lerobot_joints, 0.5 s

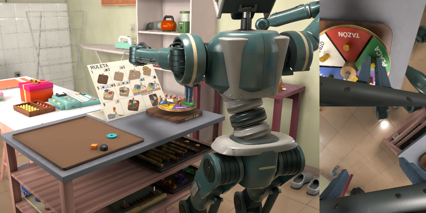R joints -20 128 31 129 122 -73 51, 330 -254 249, 0 0 -100, 0 100 0, 110. L joints 87 22 -97 92 -93 83 -1, 462 55 91, 0 1 -100, -95 -33 0, 10. Torso joints 361. Base. Camera -1065 612 530, 93 -25 -28, -26 -97 -1
{"right_j1.pos": -20.2, "right_j2.pos": 127.9, "right_j3.pos": 30.7, "right_j4.pos": 129.0, "right_j5.pos": 121.6, "right_j6.pos": -72.6, "right_j7.pos": 50.9, "right_grip.pos": 100, "left_j1.pos": 87.3, "left_j2.pos": 21.9, "left_j3.pos": -96.8, "left_j4.pos": 92.1, "left_j5.pos": -92.7, "left_j6.pos": 82.9, "left_j7.pos": -0.5, "left_grip.pos": 9, "t1.pos": 361.3, "forward.pos": 0.0, "left.pos": 0.0, "turn_left.pos": 0.0}

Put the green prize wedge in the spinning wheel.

{"right_j1.pos": -20.1, "right_j2.pos": 127.9, "right_j3.pos": 30.7, "right_j4.pos": 129.0, "right_j5.pos": 121.6, "right_j6.pos": -72.6, "right_j7.pos": 50.9, "right_grip.pos": 100, "left_j1.pos": 86.4, "left_j2.pos": 21.8, "left_j3.pos": -97.3, "left_j4.pos": 91.7, "left_j5.pos": -93.6, "left_j6.pos": 82.1, "left_j7.pos": -0.6, "left_grip.pos": 0, "t1.pos": 361.3, "forward.pos": -0.1, "left.pos": 0.1, "turn_left.pos": 0.0}
